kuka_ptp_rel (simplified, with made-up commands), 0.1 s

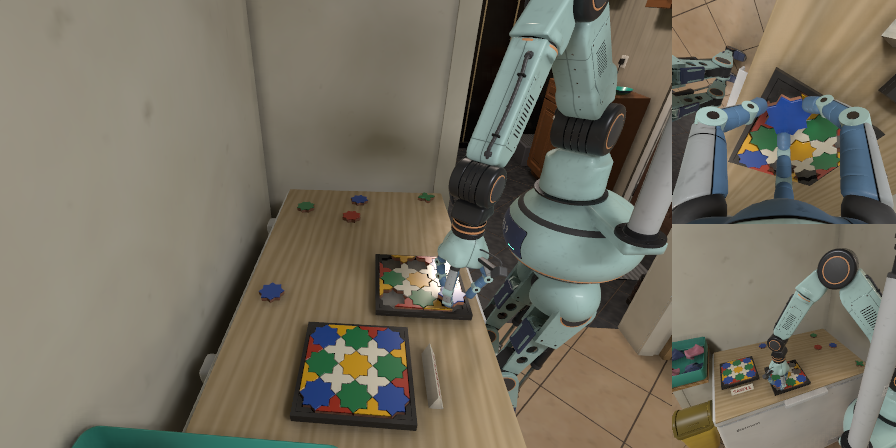R joints -43 33 116 -6 28 49, 319 308 59, 0 0 -100, 100 -1 0, 46, tips 0 -30 146, 28 16 147, -27 15 147. Torso joints 320. Base. Camera 517 914 591, 7 -85 -52, -100 -8 -1

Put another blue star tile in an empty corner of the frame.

PTP_REL {A1 0.02, A2 0.27, A3 -0.10, A4 -0.03, A5 -0.17, A6 0.01}
GRIP(31.5)
